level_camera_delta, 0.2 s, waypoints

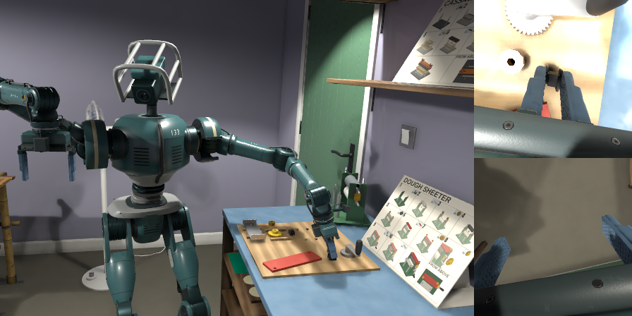R -500 307 1006, -1 100 0, 99 1 11, 110. L 346 594 1186, 31 95 1, 4 0 -100, 18. Base. Camera 630, 1 23 97, 100 -4 0

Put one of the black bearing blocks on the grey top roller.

R499501501500500500500 L500494500500502500489 B500500500
